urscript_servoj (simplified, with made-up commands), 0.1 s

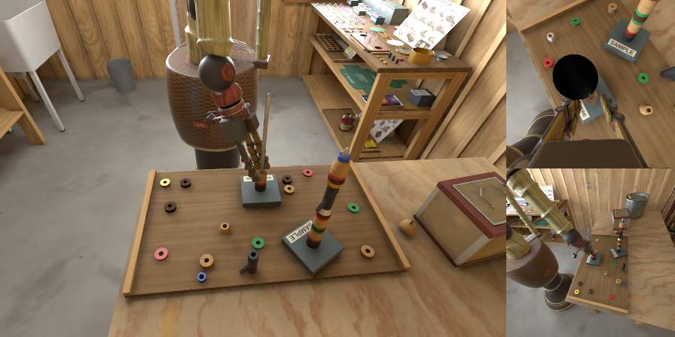R joints -20 12 40 103 58 24 -113, 484 269 107, 6 38 -92, 99 -17 -1, 42. Torso joints 266. Camera 1018 332 622, -72 -10 -69, -18 98 4
servoj([-0.3528, 0.2060, 0.7003, 1.7962, 1.0054, 0.4144, -1.9748])
rq_move(174)
set_torso([0.266])

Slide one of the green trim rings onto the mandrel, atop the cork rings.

servoj([-0.3061, 0.1680, 0.6752, 1.8511, 0.9373, 0.4229, -1.9461])
rq_move(167)
